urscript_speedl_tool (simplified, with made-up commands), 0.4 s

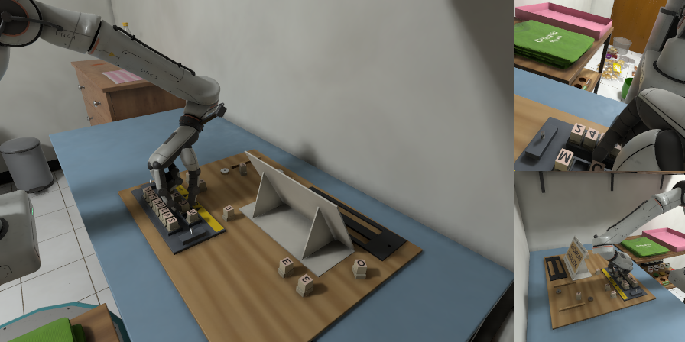R -186 459 644, 22 93 -31, -82 0 -57, 10, tips 18 45 176, 22 88 178, 9 64 89, -15 61 79, -31 60 72. Base. Camera 511, 0 49 87, 100 0 0

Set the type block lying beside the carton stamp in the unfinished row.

speedl(in_tool([0.013, 0.001, -0.035, 0.00, 0.00, 0.00]), a=5)
rq_move(232)
set_thumb([0.007, -0.006, 0.000])
set_index([0.000, 0.003, 0.000])
set_middle([0.000, -0.005, 0.027])
set_ring([0.004, -0.008, 0.018])
set_little([-0.001, -0.009, 0.022])
set_base([0.000, 0.000, 0.000])
